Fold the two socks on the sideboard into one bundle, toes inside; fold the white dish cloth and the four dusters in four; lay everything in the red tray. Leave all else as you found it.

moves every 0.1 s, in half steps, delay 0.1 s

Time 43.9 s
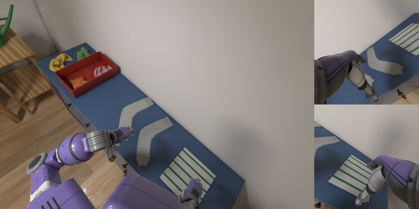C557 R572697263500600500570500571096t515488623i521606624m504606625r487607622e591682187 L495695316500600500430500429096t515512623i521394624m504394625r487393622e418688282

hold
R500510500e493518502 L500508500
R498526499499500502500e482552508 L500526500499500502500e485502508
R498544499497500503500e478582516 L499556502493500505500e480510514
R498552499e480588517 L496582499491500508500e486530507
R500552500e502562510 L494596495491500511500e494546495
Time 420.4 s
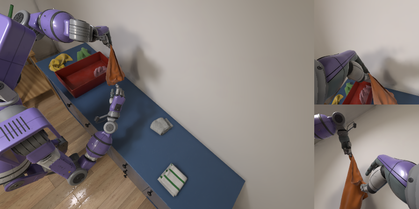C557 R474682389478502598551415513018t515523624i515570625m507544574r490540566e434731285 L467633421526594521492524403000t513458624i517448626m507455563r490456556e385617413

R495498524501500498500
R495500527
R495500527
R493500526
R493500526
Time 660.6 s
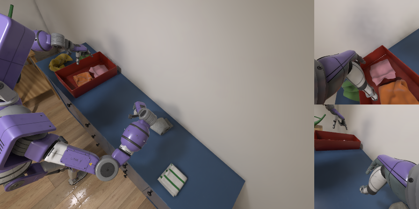C557 R504713370469595508500492600026t515518624i515575625m506543574r490540566e481684283 L410707467504600504432505427071t515511623i516396624m506456579r490460566e316671441

hold
L484496510t500493502i500502501m500500499
L467492519499498502500t500487502i500508501
L462490523t500484501i500512500
L462490523497500503500i500511500
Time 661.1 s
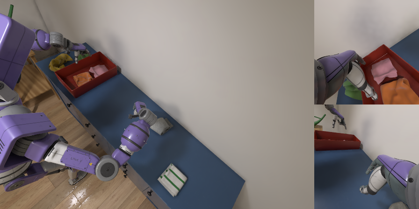C557 R505713370469595508500491600026t515518624i515575625m506543574r490540566e481684283 L407706469504600504433505426063t515506625i515401626m506457574r490460566e314670440

L462492523t500491499i500509499
L462490523497498500500t500489500i500511500
L462490523497498500500t500486500i500512500
L463492521t500488500i500512500
L463492521499500502500t500499500i500503500
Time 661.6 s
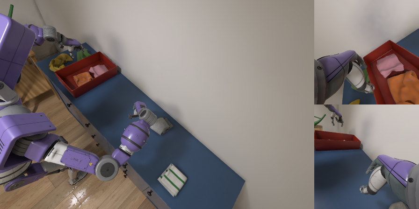C557 R504713370469595508500491600026t515518624i515575625m506543574r490540566e481684283 L396704475502600501433503426034t515487624i515420625m506456574r490460566e306667437

L460490521497498503500t501491498i501511498m500500498r500500498
L462490523t500499500i499503500m499500500r501500500
L463492521499500502500t500497500m500500501r500500501
L461496524499500502500t500495500i500505500m500500501r500500501
L462498528499498502500t501484497i502516496m501500497r500500497
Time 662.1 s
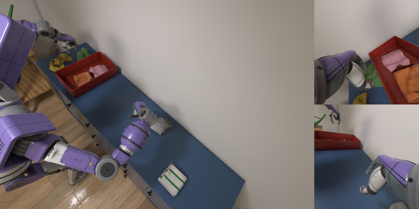C557 R504713370469595508500491600026t515518624i515575625m506543574r490540566e481684283 L385701481501600500434500425022t515479624i515428625m506457574r490460566e299664434

L463500531t500501500i500499500m500499500r500500499
L461500530t499505501m500500501r500500501
L458500530499498502500t499509502
L461500530r500500501
L461500530
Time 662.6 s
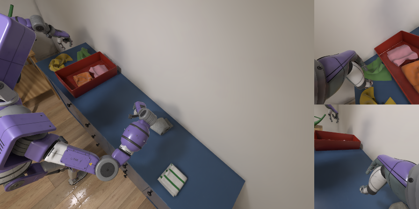C557 R504713370469595508500491600026t515518624i515575625m506543574r490540566e481684283 L375701488500600499435499424020t515478624i515429625m506457574r490460566e296663432

L460500531i500499500
L461502530499498502500
L461500530
L461500530499498502500
L461500530
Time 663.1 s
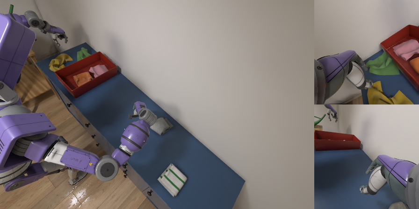C557 R504713370469595508500491600026t515518624i515575625m506543574r490540566e481684283 L363701497499600498435498424022t515479625i515428625m506457574r490460566e293662430

L461500530
L465500528499498502500
L477500517
hold
L499500502
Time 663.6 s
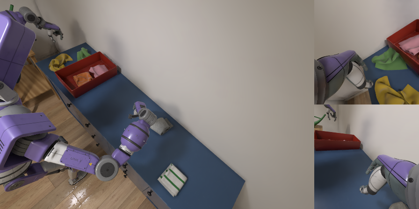C557 R504713370469595508500492600026t515518624i515575625m506543574r490540566e481684283 L355701503498600496436496423022t515479625i515428625m506457574r490460566e293662430

hold
L503502500t501498500
L514512493500496497500t501499500i500501500
L526526488498492493500t500499500
L533530486499490492500
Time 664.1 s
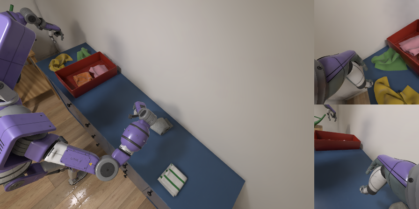C557 R504713370469595508500492600026t515518624i515575625m506543574r490540566e481684283 L357703503500600496438497422020t515478625i515428625m506457574r490460566e293662430

L535530488499492492500
L533532486497492492500
L533530486497490492500
L533530486498490493500
L534530485498492490500e505502504
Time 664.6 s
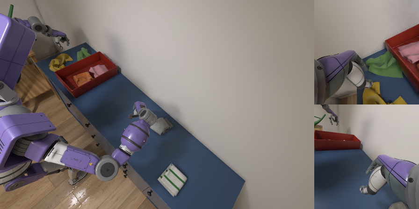C557 R504713370469595508500492600026t515518624i515575625m506543574r490540566e481684283 L366711499508600495445500416020t515478625i515428625m506457574r490460566e294664431

L534532485498492490500
L532528488499490492500
L533532486497490492500
L530530487497492492500
L525528490498494493500
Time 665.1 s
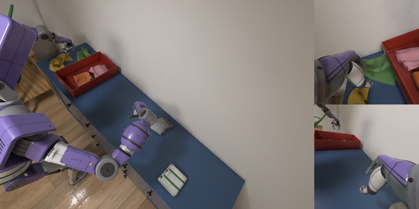C557 R504713370469595508500492600026t515518624i515575625m506543574r490540566e481684283 L376720495516598493452502412020t515478625i515428625m506457574r490460566e296666432

L518524492
L514522493500496497500
L514522493500496497500
L514522493500496497500
L517522493500496497500
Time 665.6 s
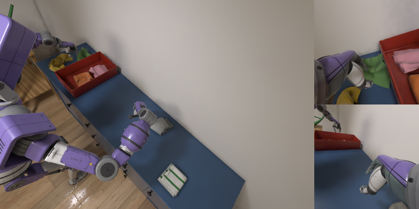C557 R504713370469595508500492600026t515518624i515575625m506543574r490540566e481684283 L380726493520598493456503410020t515478625i515428625m506457574r490460566e298669433

L515522495500496497500
L514522493500496497500
L514524493500496497500
L514522493498496496500
L514522493
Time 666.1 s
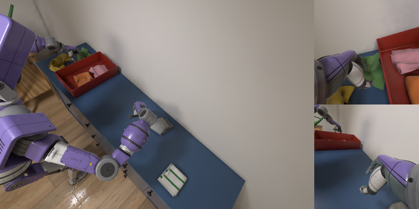C557 R504713370469595508500492600026t515518624i515575625m506543574r490540566e481684283 L385732491523597494460504409020t515478625i515428625m506457574r490460566e300672434

L514520493500498497500
L510512498
L503504500
L500500500
hold
L500500500
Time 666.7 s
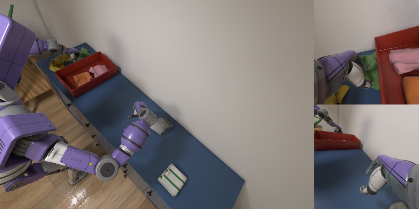C557 R504713370469595508500492600026t515518624i515575625m506543574r490540566e481684283 L387736490525597493461504408020t515478625i515428625m506457574r490460566e302674434

L501506498500498500500
L503514497
L504518495501498498500
L504518495
L505516497
L505516497500498500500
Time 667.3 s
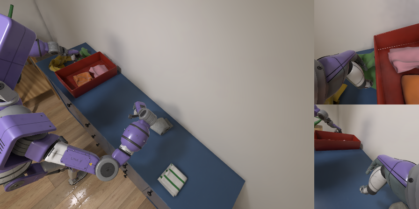C557 R504713370469595508500492600026t515518624i515575625m506543574r490540566e481684283 L388740490526597495462505408020t515478625i515428625m506457574r490460566e302676434

L503516497
L501514498
L501514498
L501514498
L500512500
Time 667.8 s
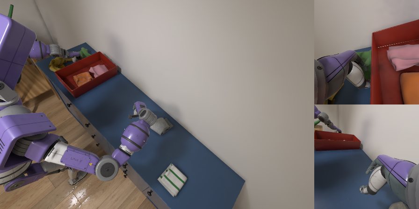C557 R504713370469595508500492600026t515518624i515575625m506543574r490540566e481684283 L389744489526596495463505407020t515478625i515428625m506457574r490460566e303678434

L500510500
L500508500
L500508500
L500510500
hold
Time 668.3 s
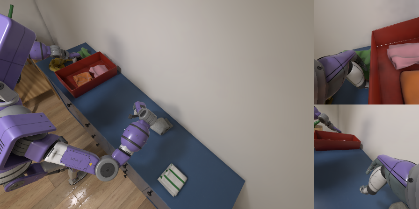C557 R504713370469595508500491600026t515518624i515575625m506543574r490540566e481684283 L389745489526596495463505407020t515478625i515428625m506457574r490460566e304679434

hold
Lt500495500i500504500
hold
Li500505500
Lt499495500i500505500
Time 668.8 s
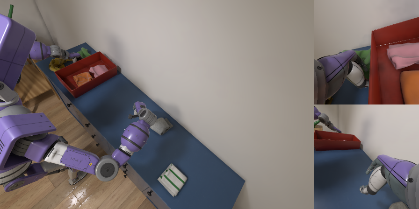C557 R504713370469595508500491600026t515518624i515575625m506543574r490540566e481684283 L389745489526596494463504407015t516474624i516432625m506457574r490460566e304679434

Li500505500
Lt499496500i500505500
Lt499496500i500505500
Lt498496500i500505500
Lt498496500i500505500
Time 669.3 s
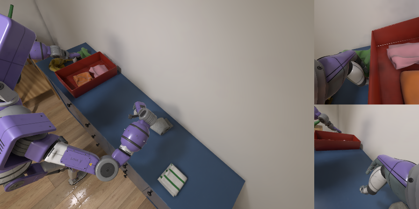C557 R504713370469595508500491600026t515518624i515575625m506543574r490540566e481684283 L389745489526596494463505407006t517469624i516439626m506457574r490460566e304679434

Lt498496500i500505500
L500508500502500501500t498496500i501505500
Lt498496500i501506500
Lt498496500i501506500
Lt498496500i501506499
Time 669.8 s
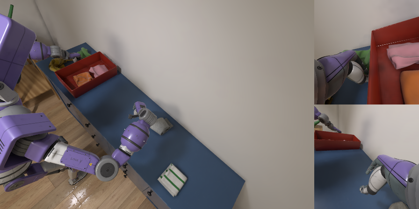C557 R504713370469595508500491600026t515518624i515575625m506543574r490540566e481684283 L389745489525597495463505407000t517462624i516446626m506457574r490460566e304679434

Lt498495500i501506498
Lt499497499i501505499
Lt499492497i501510497m500500498r500500498
Lt500488496i502514495m500500497r500500497
Lm500500497r500500497
Lm500500497r500500497
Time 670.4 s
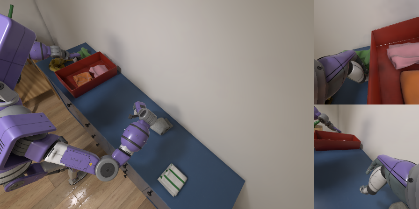C557 R504713370469595508500491600026t515518624i515575625m506543574r490540566e481684283 L389745489526597495463505407000t517462625i516448626m506457573r490460564e304679434

Lm500500497r500500497
Lm500500497r500500497
Lm500500497r500500497
L498506499t500483493i503519492m500500497r500499497
L498502499t501476490i505525489m500500497
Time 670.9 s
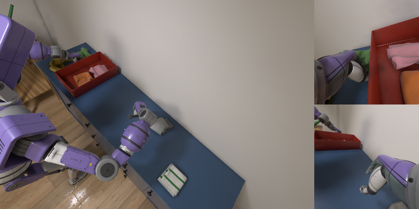C557 R504713370469595508500491600026t515518624i515575625m506543574r490540566e481684283 L389745489526597495463505407000t517461625i517448626m506456568r490460559e304679434

L500498500i504526488m500500497r500499498
L500492500r500499498
L500486503t503477490i504523488m500499498
L500480506502502501500i504523488r500499499
L498478509502504501500m500499499r499499499
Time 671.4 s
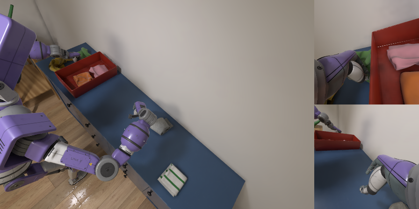C557 R504713370469595508500492600026t515518624i515575625m506543574r490540566e481684283 L389743489525597495463505407000t513459624i518451625m506456564r490458556e303678434

L498476509502504501500
L498476509
L498476509502504501500t504482493i502516493r500500501e502486504
L498478509500504503500m500500501e500484503
L498476509500504503500t503489496i501509496m500499498r500499499
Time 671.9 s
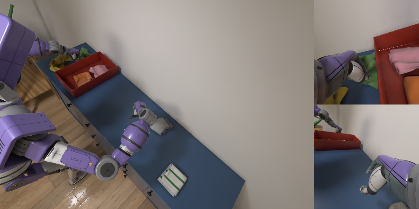C557 R505713370469595508500491600026t515518624i515575625m506543574r490540566e481684283 L388737492524597496459506409000t513458624i518451625m506455563r489457556e303675434

L498484506t502498499i499501499m500500499r500499499
Lm500501503r500501502
L500498500t501497499i500503499m500501505r501502504
hold
Lm500500502r500501503
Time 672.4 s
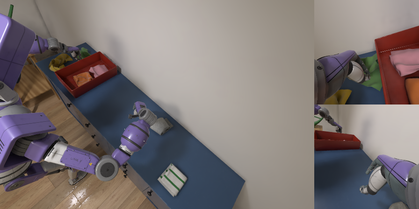C557 R504713370469595508500492600026t515518624i515575625m506543574r490540566e481684283 L388734493522597495458505409000t514459624i518448626m506456567r490458559e303674435

Lt501499499i500501499m500500502
L503504500500502500500t501509500i499491501m500501504r500501503
L504508498t501519500i498480501m500500506r500501505
L504510498499502502500t500521500i498477500m500500506r500501505
L503510500499502502500t500515500i499484499m500500502
L503508500499502502500i499493499m500500501
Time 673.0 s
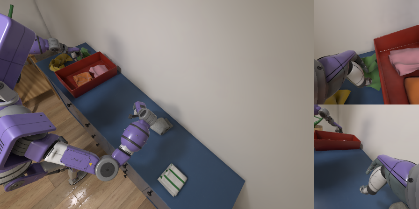C557 R504713370469595508500492600026t515518624i515575625m506543574r490540566e481684283 L388735492522597495457505410016t514475624i516432626m506456573r490460564e304674435

L501508498500504503500
L503508500m500500501
L504508498499502502500t501500500
L504508498499502502500t501499501i500501500
L504508498499502502500
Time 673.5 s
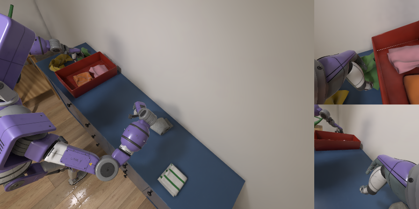C557 R504713370469595508500492600026t515518624i515575625m506543574r490540566e481684283 L389738492520598493454503411026t515482624i515425625m506456574r490460566e305675435

L504508498499502502500
L503508500500504500500
L501508498500504500500
L501510498499502502500
L501510498
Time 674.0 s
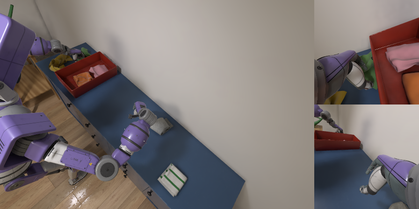C557 R504713370469595508500492600026t515518624i515575625m506543574r490540566e481684283 L390740492519598492452502412025t515481625i515425625m506456574r490460566e306676436

L501510498
L501508498
L501508498
L501510498
L501508498
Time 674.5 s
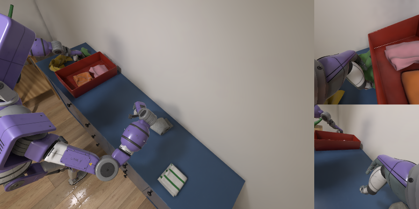C557 R504713370469595508500492600026t515518624i515575625m506543574r490540566e481684283 L390742491519598492452502412025t515481625i515425625m506456574r490460566e307677436

hold
hold
L503506500
L502514501
L500514500
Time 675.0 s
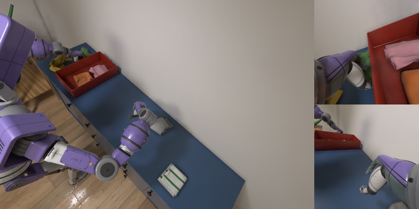C557 R504713370469595508500492600026t515518624i515575625m506543574r490540566e481684283 L391744491519598492452502412025t515481625i515425625m506456574r490460566e307678436

L498508499
L500506500
L500508500
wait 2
Lt500495500i500505500
hold
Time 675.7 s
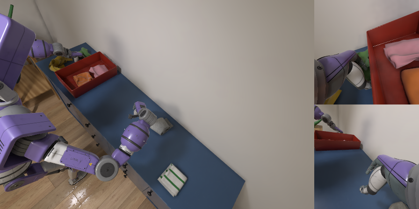C557 R504713370469595508500491600026t515518624i515575625m506543574r490540566e481684283 L391745491519598492452502412025t515481625i515426625m506456574r490460566e308679436

Lt500494500i500505500
Lt500494500i500505500
Li500505500
L499508502t499494500i500505500
Lt499494500i500505500
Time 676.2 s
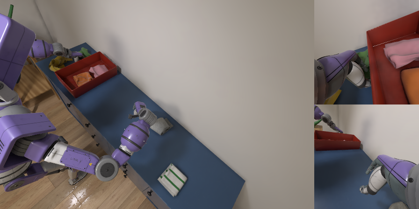C557 R504713370469595508500491600026t515518624i515575625m506543574r490540566e481684283 L391745491519598492452502412016t516476625i515433626m506456574r490460566e308679436

Lt499494500i500505500
Lt499494499i500506500
Lt499493499i501506500
Li501506500
Lt499496500i501506500
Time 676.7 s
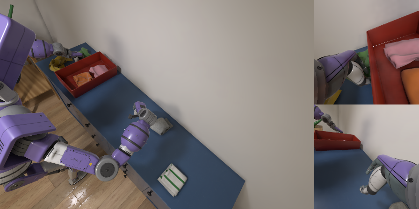C557 R504713370469595508500491600026t515518624i515575625m506543574r490540566e481684283 L391745491519598492452502412003t516467624i516442626m506456574r490460566e308679436

Lt499496500i501506500
Lt499496500i501506499
Lt499496500i501506498
Lt499496500i501506498
Lt499498499i500503499
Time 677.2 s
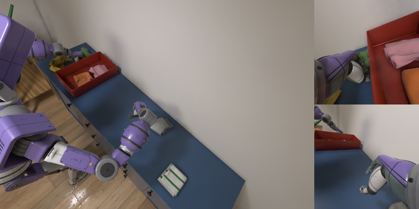C557 R504713370469595508500491600026t515518624i515575625m506543574r490540566e481684283 L391745491519598492452502412000t516463625i517448626m506456574r490460566e308679436

Lt500493498i501508498m500500498r500500499
Lt500489496i502512496m500500497r500500497
Lm500500497
Lm500500497r500500497
Lt500488496i501511496m500500497r500500497
Lm500500497
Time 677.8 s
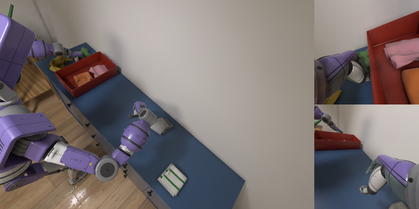C557 R504713370469595508500491600026t515518624i515575625m506543574r490540566e481684283 L391745491519598492452502412000t516463625i518450625m506456571r490460563e308679436

Lm500500497r500499497
Lm500500497r500499497
Li501511496m500500497
Lm500500497r500499498
Lt500486496i501512495
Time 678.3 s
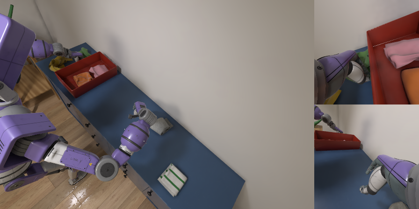C557 R504713370469595508500491600026t515518624i515575625m506543574r490540566e481684283 L391745491519598492452502412000t516463625i518450625m506456566r490459558e308679436

L498500499t501479493i503519492m500499498r500499499
L498492499t502475490i504523489r500499499
L499482504501500498500i505524488
L496474507t502475490i504524488r500499499
L496472507504500498500i504524488
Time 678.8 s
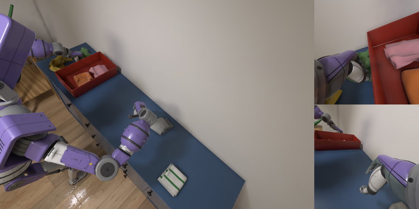C557 R504713370469595508500492600026t515518624i515575625m506543574r490540566e481684283 L390744491519598492452502412000t516462625i517451625m506455563r490457556e307678436

L498470509
L496472510501500498500
L495472509501500498500
L496482505
L499492502501500498500
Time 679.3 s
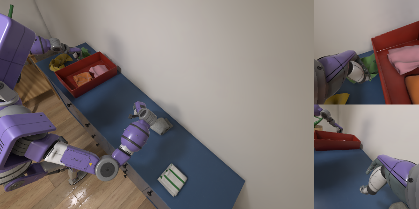C557 R505713370469595508500492600026t515518624i515575625m506543574r490540566e481684283 L389736494520598494452505412000t516461625i517450625m506455563r490457556e305675436

hold
Lm500500499
Rt500502500 L500500500
Rt500505500i500496500 L500488506502500501500
L501472511503500500500
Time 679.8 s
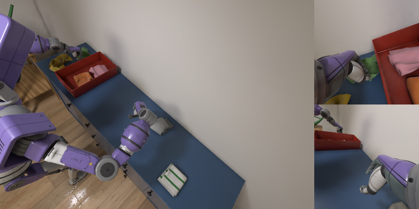C557 R504713370469595508500492600025t515519624i515575625m506543574r490540566e481684283 L389735494521598495452506413000t516461625i517450625m506455562r490457556e305675435

L498462514503502500500
Ri500499500 L497460516504502501500
Rt501509499i501492499m500500498r500500498 L498460514506502500500
Rt500501500i500499500m499500500r500500499 L500460516
Rt500507499i500494499m500500499 L498462514503502500500
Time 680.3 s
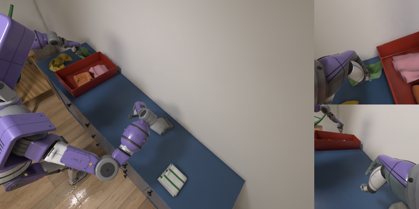C557 R504713370469595508500492600013t516527624i516567624m506543573r490540565e481684283 L389723499521598499451510414000t516461625i517450625m506455562r490457556e305672436

Rt499496501i499503501m500500501r500500501 L500462516504502501500
L498462517506502500500e502484504
L498460514
Rt500498500 L498454511504500498500
L501446508507502498500
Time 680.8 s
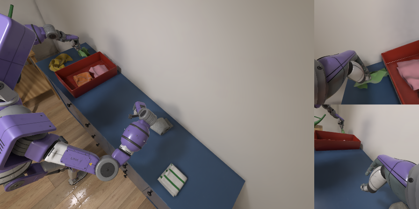C557 R504713370469595508500492600018t515524625i515570625m506543574r490540566e481684283 L388712503521598502450513415000t516461625i517450625m506455562r490457556e305669437

L502442507507502498500
L502440507507502498500
L502442507507502498500
L502440507507502498500
L500442506507502498500
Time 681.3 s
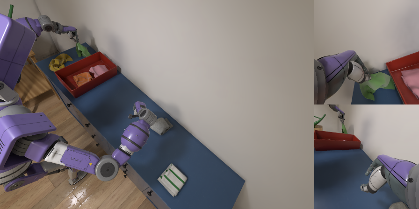C557 R504713370469595508500492600018t515523624i515570625m506543574r490540566e481684283 L389698505523597508448519417000t515461625i517450625m506455562r490457556e305666437

L502440507508500497500
L502440507508500497500
L502440507507502498500
L502444501507502498500
L502444494505502497500
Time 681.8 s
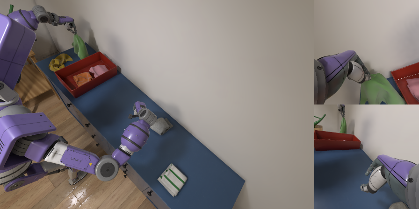C557 R504713370469595508500492600018t515523624i515570625m506543574r490540566e481684283 L389681507526596514448526419000t515461625i517450625m506455562r490457556e306663438

L502446491505502497500
L502446494505502497500e502482501
L502446494505502497500
L501446493504502495500
L502446491504502495500
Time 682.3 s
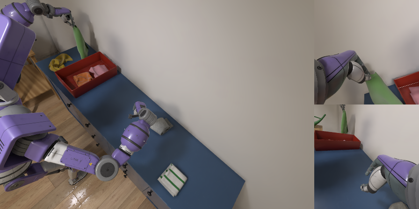C557 R504713370469595508500492600018t515523624i515570625m506543574r490540566e481684283 L390665505529594519447532422000t515461625i517451625m506455562r490457556e307659438

L504444493505502497500
L504444493505502497500
L504446493505502497500
R499498502500502506500 L506452487505502497500
R497494503499504510500 L511460481
